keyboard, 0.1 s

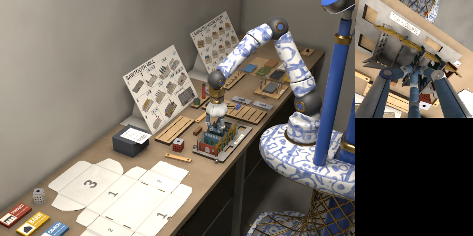R 162 1113 1685, 5 100 5, -52 6 -85, 4, tips 0 -12 147, 7 5 147, -8 5 146. Base. Camera 1180, -1 53 85, 100 1 0

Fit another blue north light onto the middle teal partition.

> z5 thumb 0 -3 0 index 3 1 0 middle -2 1 0
